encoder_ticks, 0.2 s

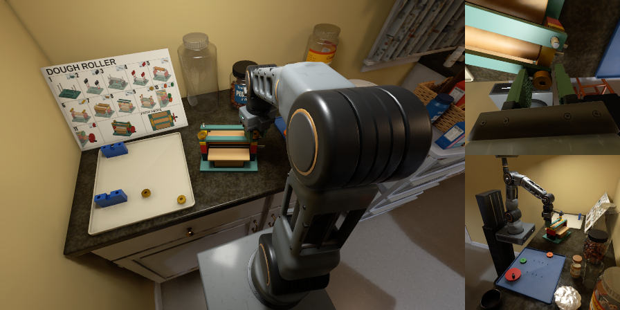R joints 11 2 115 0 63 -18, 419 -71 145, 0 0 -100, 13 -99 0, 37. Torso joints 520. Base. Camera 12 142 602, 59 -20 -78, -32 -95 0
2175,2076,3354,2046,2761,1840,37,520,0,0,2048

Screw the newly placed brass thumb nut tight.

2175,2075,3355,2047,2760,1538,37,520,0,0,2048
